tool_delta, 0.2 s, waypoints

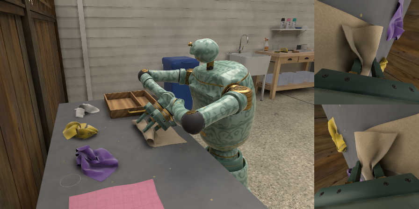R -96 522 1152, -74 62 -25, 59 78 20, 30. L -53 520 1040, -75 62 -25, -59 -79 -20, 25. Base. Camera 563, 0 33 94, 100 0 0

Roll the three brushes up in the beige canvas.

R500500500501500500497 L500500500500500500498 B500500500
